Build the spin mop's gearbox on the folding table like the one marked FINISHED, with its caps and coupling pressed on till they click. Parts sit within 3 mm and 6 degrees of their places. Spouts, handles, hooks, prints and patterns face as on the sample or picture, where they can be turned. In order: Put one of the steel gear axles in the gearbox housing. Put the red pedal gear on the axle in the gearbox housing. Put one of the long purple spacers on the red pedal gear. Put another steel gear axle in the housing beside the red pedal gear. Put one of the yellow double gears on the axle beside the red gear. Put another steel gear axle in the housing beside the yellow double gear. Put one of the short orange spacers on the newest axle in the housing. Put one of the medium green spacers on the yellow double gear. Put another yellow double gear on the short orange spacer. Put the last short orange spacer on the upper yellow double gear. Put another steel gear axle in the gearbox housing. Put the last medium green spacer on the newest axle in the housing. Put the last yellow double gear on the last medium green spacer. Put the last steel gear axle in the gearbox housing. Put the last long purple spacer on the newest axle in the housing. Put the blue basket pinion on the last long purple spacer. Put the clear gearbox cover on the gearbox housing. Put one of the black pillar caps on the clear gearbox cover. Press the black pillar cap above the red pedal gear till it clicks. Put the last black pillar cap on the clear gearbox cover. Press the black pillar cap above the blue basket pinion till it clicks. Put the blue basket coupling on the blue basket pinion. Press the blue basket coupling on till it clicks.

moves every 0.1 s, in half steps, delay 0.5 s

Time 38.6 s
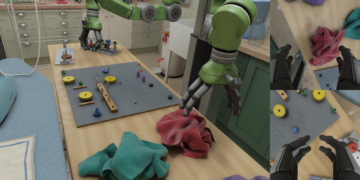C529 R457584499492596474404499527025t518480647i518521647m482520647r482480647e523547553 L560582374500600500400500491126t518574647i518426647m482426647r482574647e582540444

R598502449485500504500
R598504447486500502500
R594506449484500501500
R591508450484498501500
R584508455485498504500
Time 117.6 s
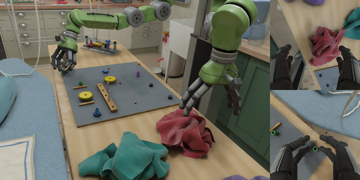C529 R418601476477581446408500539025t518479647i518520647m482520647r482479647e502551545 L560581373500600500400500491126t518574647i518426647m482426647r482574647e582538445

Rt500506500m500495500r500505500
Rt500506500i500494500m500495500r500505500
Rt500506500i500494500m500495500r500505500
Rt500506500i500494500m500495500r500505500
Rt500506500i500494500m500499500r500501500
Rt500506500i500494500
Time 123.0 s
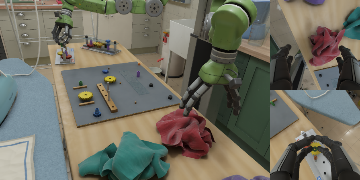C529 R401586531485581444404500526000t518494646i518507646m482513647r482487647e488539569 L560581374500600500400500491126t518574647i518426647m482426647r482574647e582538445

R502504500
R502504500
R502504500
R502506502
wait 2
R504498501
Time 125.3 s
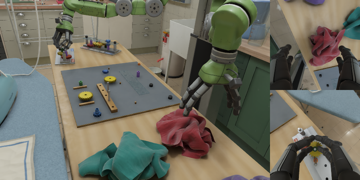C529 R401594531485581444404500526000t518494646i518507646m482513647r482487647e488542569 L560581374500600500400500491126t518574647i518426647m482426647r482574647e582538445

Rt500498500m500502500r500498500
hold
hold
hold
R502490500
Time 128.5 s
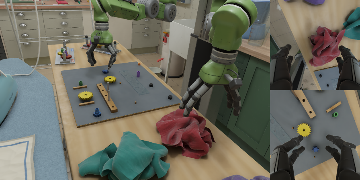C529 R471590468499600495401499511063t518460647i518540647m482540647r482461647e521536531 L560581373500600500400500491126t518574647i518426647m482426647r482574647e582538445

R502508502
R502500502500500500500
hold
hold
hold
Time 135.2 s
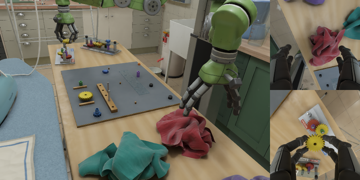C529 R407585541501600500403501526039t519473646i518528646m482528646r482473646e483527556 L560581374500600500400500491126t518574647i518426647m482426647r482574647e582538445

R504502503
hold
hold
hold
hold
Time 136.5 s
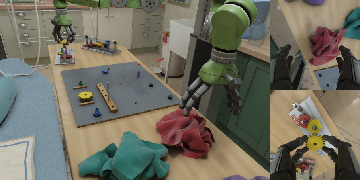C529 R405588543500600500403500526039t519473646i518528646m482528646r482473646e481529558 L560581374500600500400500491126t518574647i518426647m482426647r482574647e582538445

R504504501
R504506501
R502506500
hold
R502500502
hold
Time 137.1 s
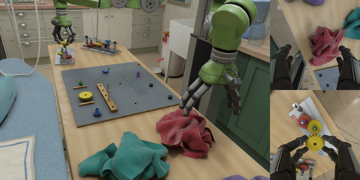C529 R405589543500600500403500526039t519473646i518528646m482528646r482473646e481529558 L560581374500600500400500491126t518574647i518426647m482426647r482574647e582538445

hold
R504504503
R504510503
R504518503i501480494m501480495r501519495
R502520500i501480494m501480495r501519495
R502520500i501480493m501480494r501519494
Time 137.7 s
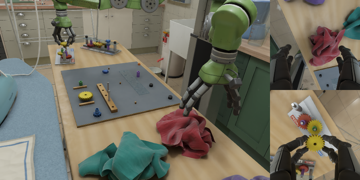C529 R405590543500600500403500526039t519473646i518528646m482528646r482473646e481530558 L560581374500600500400500491126t518574647i518426647m482426647r482574647e582538445

R502516500t499514496i501480493m501480494r501519494
R502510502i501480494m501480494r501519495
R502506502500504500500i501480494m501480494r501519494
R504504503500516500500i501480494m501480494r501519494
R504504501500530500500
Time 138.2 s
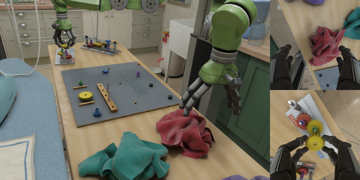C529 R405595543500600500403500526039t519473646i518528646m482528647r482473646e481532558 L560581374500600500400500491126t518574647i518426647m482426647r482574647e582538445

R504502501500538502500
R502500500500538502500
R502498502500538500500
R502500502500536500500
R504504503500524500500
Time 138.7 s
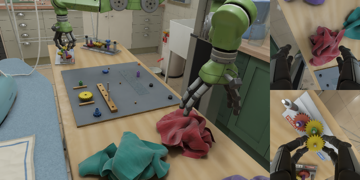C529 R405597543500600500407500536039t518473646i518528646m482528647r482473646e481532558 L560581374500600500400500491126t518574647i518426647m482426647r482574647e582538445

R504506501
hold
hold
hold
hold
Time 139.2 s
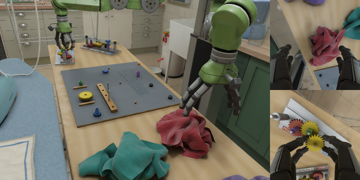C529 R405598543500600500423500564039t518473646i518528646m482528647r482473646e481531558 L560581374500600500400500491126t518574647i518426647m482426647r482574647e582538445

R502500502
Rt500511497i501485496m501485496r501514496
Rt500504499i500495499m500495499r500505499e498506500
Rt500499500i500501500m500501500r500499500
Rt500499500i500501500m500501500r500499500
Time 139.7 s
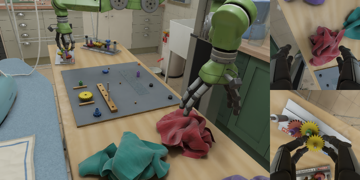C529 R405599543500600500423500563039t518473646i518528646m482528647r482473646e481531558 L560581374500600500400500491126t518574647i518426647m482426647r482574647e582538445

Rt500498500i500501500m500501500r500498500
Rt500498500i500502500m500502500r500498500
Rt500495500i500505500m500505500r500495500
Rt500494500i500506500m500506500r500494500
Ri500503500m500504500r500496500
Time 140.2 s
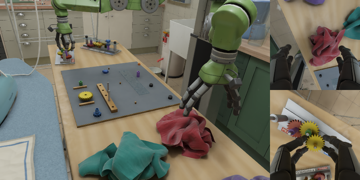C529 R405599543500600500423500563042t518471646i518530646m482530647r482471646e481532558 L560581374500600500400500491126t518574647i518426647m482426647r482574647e582538445

Rt500498500m500501500
hold
Rt500501500
hold
hold
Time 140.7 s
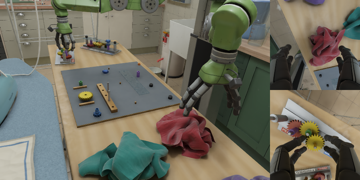C529 R405599543500600500423500563054t518465646i518535646m482535647r482465646e481532558 L560581374500600500400500491126t518574647i518426647m482426647r482574647e582538445

R504490503
R504478503
R504466501
R504456499t500503500i500497500m500497500r500503500
R513458492498498502500t500508500i500492500m500491500r500508500
R527464482495496503500t500512500i500488500m500488500r500512500
R548474469493494503500t500508500i500492500m500492500r500508500
R562478456491492505500t500504499i500494499m500493498r500506499
R580486446489488506500t500501500i500499500m500498500r500501500
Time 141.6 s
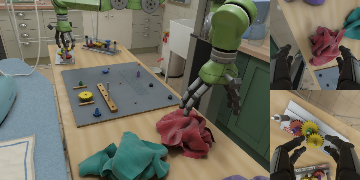C529 R405594543500600500423499563053t518466646i518535646m482535647r482465646e481529558 L560581374500600500400500491126t518574647i518426647m482426647r482574647e582538445

R591490438487486508500t500502500i500498500m500497500r500502500
R597494439485486508500t500507499i500491498m500491498r500509498
R601498440485486508500t500499500i500500501m500499500r500500501
R604502446485486508500t500504499i500493498m500493498r500507498
R608504451483486507500t500498501i500502501m500503501r500498501
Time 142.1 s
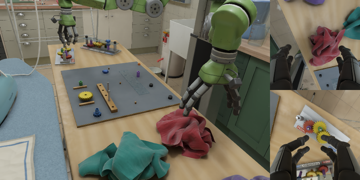C529 R417586534495600494419499558030t518477646i518523646m482522646r482477646e495534557 L560581374500600500400500491126t518574647i518426647m482426647r482574647e582538445

R610506460483486507500
R611506466483484505500
R614506474483484505500m500502501
R616508483481484505500
R619510491481484503500
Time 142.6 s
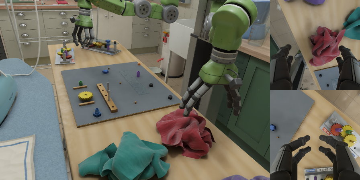C529 R440585520488597481413499549021t518481646i518518645m482517645r482482645e521543559 L560581374500600500400500491126t518574647i518426647m482426647r482574647e582538445

R618510497481484503500
R617510505483486503500
R614512509483486503500
R606516511484486501500
R595518512486488502500
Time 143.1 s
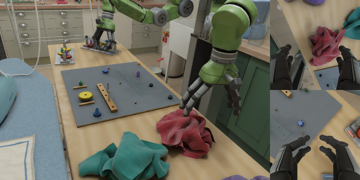C529 R469586512485592464407499537025t518479647i518521646m482521647r482479646e546555568 L560581374500600500400500491126t518574647i518426647m482426647r482574647e582538445

R581520513488490502500
R567522513490492500500
R553524511492492499500
R539522507494494499500
R524520504
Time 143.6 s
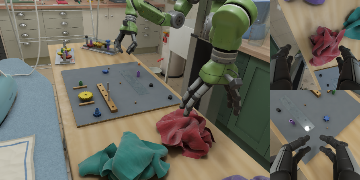C529 R497589512486585450403499526026t518479647i518521646m482521647r482479646e571561582 L560581374500600500400500491126t518574647i518426647m482426647r482574647e582538445

R510516504
hold
hold
hold
R502500502
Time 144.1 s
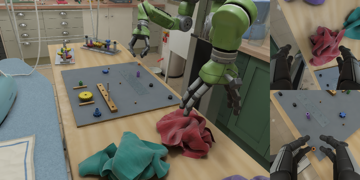C529 R512594514488581443402500520026t518479647i518521646m482521647r482479646e582565589 L560581374500600500400500491126t518574647i518426647m482426647r482574647e582538445

hold
R502504502
R500510502
R500518502
R500524502
R502524502
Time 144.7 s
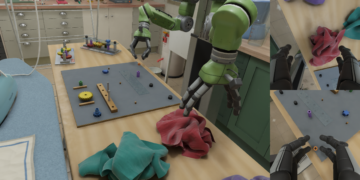C529 R512595514489581443402500520026t518479647i518521646m482521647r482479646e583565589 L560581374500600500400500491126t518574647i518426647m482426647r482574647e582538445

R502522502
R502518502
R500512502
R500506502
hold
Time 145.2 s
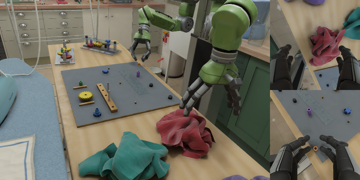C529 R512600514489581443402500520026t518479647i518521646m482521647r482479646e583566590 L560581374500600500400500491126t518574647i518426647m482426647r482574647e582538445

hold
Rt500503500i500498500m500497500r500502500
R502500502t500505500i500495500m500495500r500505500
Rt500505500m500495500
Rt500505500i500495500m500495500r500505500
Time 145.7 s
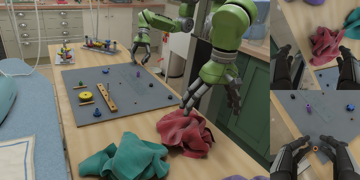C529 R512603514489581443402500520026t518479647i518521646m482521647r482479646e584566590 L560581374500600500400500491126t518574647i518426647m482426647r482574647e582538445

Rt500505500i500495500m500495500r500505500
Rt500505500i500495500m500494500r500505500
Rt500505500i500495500m500494500r500502500
Rt500505500i500495500m500499499r500499500
Rt500505500i500495500
Rt500505500i500495500r500500499
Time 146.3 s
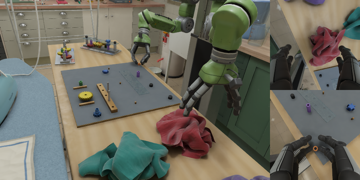C529 R512603514489581443402500520014t518486647i518515646m482515647r482485647e584566590 L560581374500600500400500491126t518574647i518426647m482426647r482574647e582538445

Rt500501500i500499500m500497499r500503499
Rt500503498i500494497m500492497r500508497
Rt500508495i500488493m500485494r500515494
Rt500513493i500481490m500479491r500521491
Rt500506497i500491496m500489496r500511496
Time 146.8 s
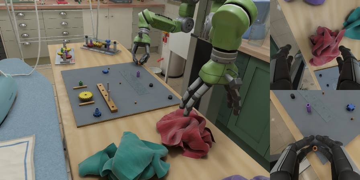C529 R512603514489581443402500520000t518494647i518508647m482514647r482485647e584566590 L560581374500600500400500491126t518574647i518426647m482426647r482574647e582538445

Rt500500499i500498499m500495499r500504499
hold
R500500502t500501499i500498499
R498500502i500498499m500494498r500505498
hold
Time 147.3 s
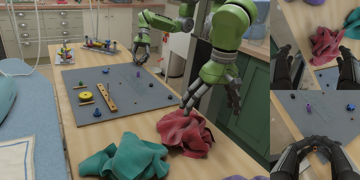C529 R512603514489581443402500520000t518495646i518506646m482512646r482487646e584566590 L560581374500600500400500491126t518574647i518426647m482426647r482574647e582538445

hold
hold
hold
hold
hold
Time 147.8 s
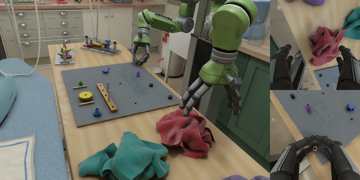C529 R512603514489581443402500520000t518493646i518507646m482513647r482486646e583566590 L560581374500600500400500491126t518574647i518426647m482426647r482574647e582538445

hold
Ri500497499
Rt500503500
hold
Rt500503499
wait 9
R502494502e502488500
R500486502
R494476501
R484470497500504502500
R467468488500508502500
R452472482500510500500
R437476477500514500500
R423476475500518500500
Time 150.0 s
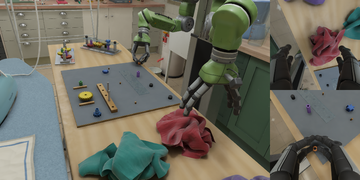C529 R512601514489581443402500520000t518494646i518507646m482513647r482486646e583565589 L560581374500600500400500491126t518574647i518426647m482426647r482574647e582538445

R411478473500522500500
R403478472500524500500
R397480475500526502500
R394482478500528502500
R395484487500528502500
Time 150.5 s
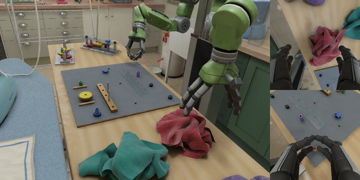C529 R498594509483581445405500530000t518494646i518507646m482513647r482486646e571566582 L560581374500600500400500491126t518574647i518426647m482426647r482574647e582538445

R394484492500528502500
R394484505500528502500
R394486515500530502500
R396486525500530502500
R399486536500530502500
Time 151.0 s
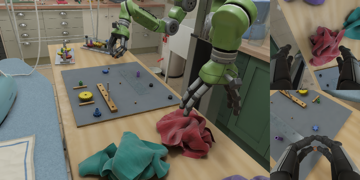C529 R471589503471582450414500551000t518494646i518507646m482513647r482486646e551567570 L560581374500600500400500491126t518574647i518426647m482426647r482574647e582538445

R403486549500530502500
R405488557500530502500
R410490564500528502500
R415492571500528502500
R421494574500526502500
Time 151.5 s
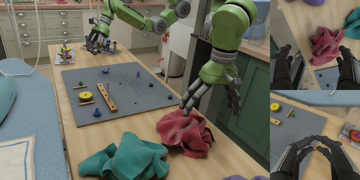C529 R446586505460582458428500569000t518494646i518507646m482513647r482486646e534563562 L560581374500600500400500491126t518574647i518426647m482426647r482574647e582538445

R429496575502524502500
R435500572502522502500
R444504566500520502500
R454508557500518500500
R461510550502516500500
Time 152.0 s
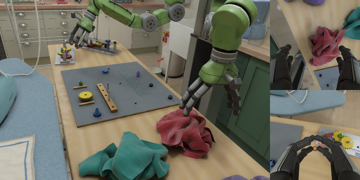C529 R421583521451581469447501585000t518494646i518507646m482513647r482486646e520559562 L560581374500600500400500491126t518574647i518426647m482426647r482574647e582538445

R469512539502512500500
R479514529500508502500
R489514518
R496512510
hold
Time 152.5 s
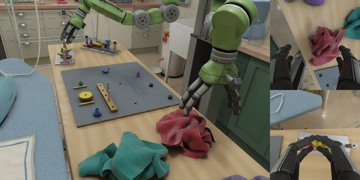C529 R405584539446582479464500593000t518494646i518507646m482513647r482486646e511556564 L560581374500600500400500491126t518574647i518426647m482426647r482574647e582538445

hold
hold
Rt500502499
hold
hold
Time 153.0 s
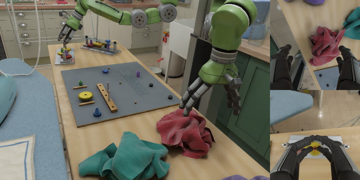C529 R402587543445581481467500595000t518494646i518507646m482513647r482486646e510557565 L560581374500600500400500491126t518574647i518426647m482426647r482574647e582538445

R502498500
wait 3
R502500502
R502504502500502500500
R502506502
R502504502
R502504502
R502506502
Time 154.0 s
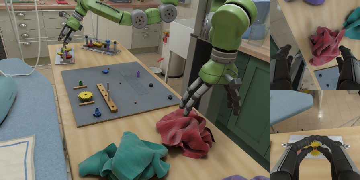C529 R402587542445581481467500595000t518494646i518507646m482513647r482486646e510557565 L560581374500600500400500491126t518574647i518426647m482426647r482574647e582538445

hold
hold
hold
R502504502
R502510502
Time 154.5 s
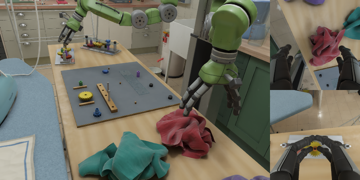C529 R402589543445581482468500595000t518494646i518507646m482513647r482486646e510557565 L560581374500600500400500491126t518574647i518426647m482426647r482574647e582538445

R502516502
R502516500
R502512500
R502506500
R502502502t500499500i500500499m500497498r500503499
Rt500492500i500507500m500502499r500498500
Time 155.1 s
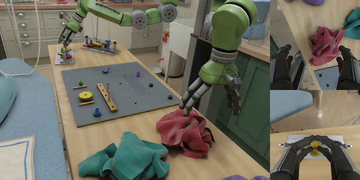C529 R402591543445581482468500595000t518494646i518507646m482513647r482486646e511558565 L560581374500600500400500491126t518574647i518426647m482426647r482574647e582538445

Rt500488501i500512501m500506500r500495501
Rm500506500r500495500
Rt500494500r500496500
Rm500502500
hold
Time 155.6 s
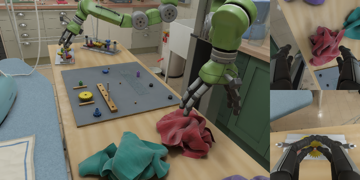C529 R402593543445581482468500595000t518493646i518507646m482513647r482486646e511559565 L560581374500600500400500491126t518574647i518426647m482426647r482574647e582538445

hold
hold
R502490502
R502480500
R505468495500498500500
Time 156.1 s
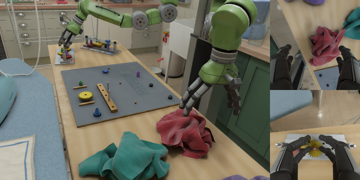C529 R402593543445581482468500595022t518481646i518519647m482519647r482481647e511559565 L560581374500600500400500491126t518574647i518426647m482426647r482574647e582538445

R511462486i500499500m500499500r500501500
R522464467500494500500i500500499
R535470449500490500500
R548476429500486500500
R555480414500484500500
R560486407500484498500i500500501
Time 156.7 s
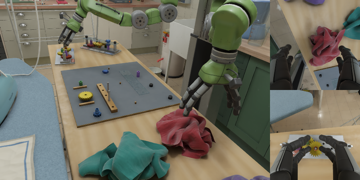C529 R402588541445581481467500595022t518481646i518519647m482519647r482481647e511557565 L560581374500600500400500491126t518574647i518426647m482426647r482574647e582538445

R560488405498484500500m500501500
R561492403498482500500
R560494405500482500500
R560494405500482498500
R562496405498482498500
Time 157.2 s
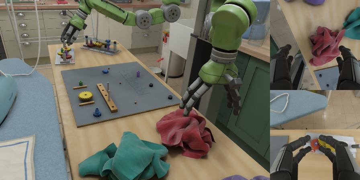C529 R414582522447581475457499590022t518481646i518519646m482518647r482481647e517556560 L560581374500600500400500491126t518574647i518426647m482426647r482574647e582538445

R563496403498482500500
R563496403498482500500e511502469
R560496405500482500500e508500467
R560496407500482500500e508496465
R560494405498482500500e508492465
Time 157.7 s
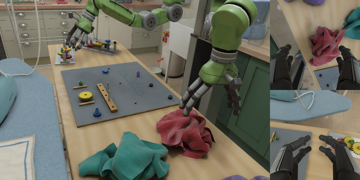C529 R430580496452581468443499582022t518481646i518519647m482519647r482481647e523556553 L560581374500600500400500491126t518574647i518426647m482426647r482574647e582538445

R562494405498482500500e507490461
R562496405498482500500e505490458
R562496405498482500500e502490454 Le498498498
R562496405498482500500
R560496407500482500500
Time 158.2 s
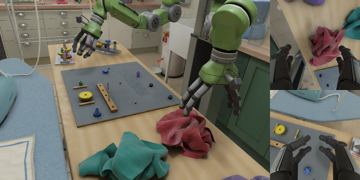C529 R448579467458581460430499571022t518481646i518519647m482519647r482481647e526556545 L560581373500600500400500491126t518574647i518426647m482426647r482574647e582538445

R560498407500482500500
R560498407498484500500
R557502414498484500500
R551504423498486500500
R543510436498488500500
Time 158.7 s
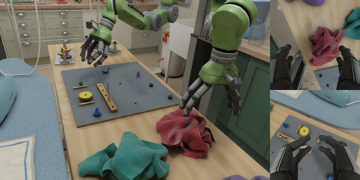C529 R462579444464581454421499561022t518481646i518519647m482519647r482481647e527552533 L560581373500600500400500491126t518574647i518426647m482426647r482574647e582538445

R535512447498490500500
R529516460498492500500
R521518473498494500500
R512518486500496500500
R505510495
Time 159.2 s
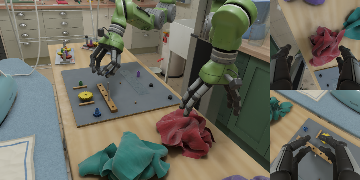C529 R476580422470581450414499550022t518481646i518519647m482519647r482481647e528547521 L560581373500600500400500491126t518574647i518426647m482426647r482574647e582538445

R502506500
hold
hold
hold
hold
